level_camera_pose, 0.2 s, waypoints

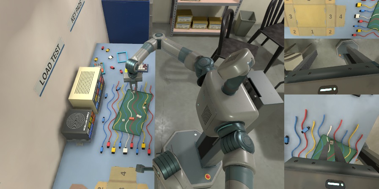R -75 1076 818, 0 100 0, 100 0 6, 22. L 68 845 147, 0 100 0, -10 0 99, 128. Base. Camera 1119, -1 81 58, 100 1 0
R481769455500600500600500506022 L517711287500600500490500599128 B500500500

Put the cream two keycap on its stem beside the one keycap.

R481770455 L517711287500600500490500600128
